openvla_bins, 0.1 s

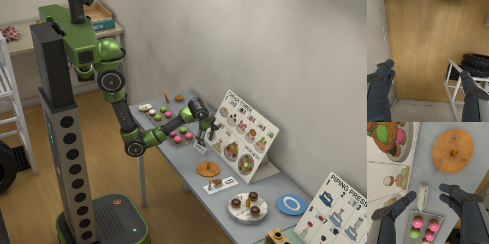R 115 93 2294, 2 84 54, -66 42 -63, 45, tips 0 -32 145, 12 31 147, -12 31 147. L -687 -315 2994, 1 83 55, -88 27 -40, 126, tips 0 75 145, 12 -74 147, -12 -74 147. Base. Camera 1444, -1 -83 -55

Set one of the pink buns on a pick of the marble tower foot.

119 120 142 128 121 123 92 128 128 128 128 128 128 128 128 128 128 128 128 128 128 128 255 128 128 128 128 128 128 128 128 128 128 128 128
